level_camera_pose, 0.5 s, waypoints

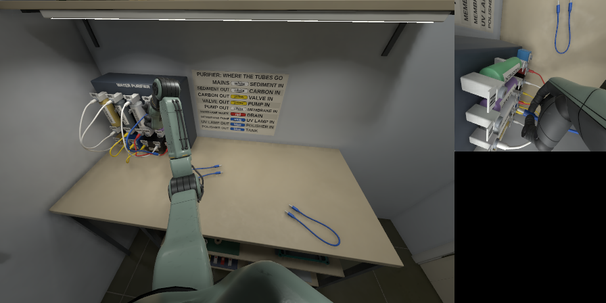R -370 368 644, -85 18 49, 15 98 -10, 0, tips 23 42 128, 25 67 131, 8 54 76, -14 51 68. Base. Head -54 43. Camera 690, 0 68 73, 100 0 0
R408592411415518549515598490000t500500500i500500500m500500500r500500500 B500500500 E500500

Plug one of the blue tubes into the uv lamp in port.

R400588413411513544509599489000t504526483i504476483m500501500
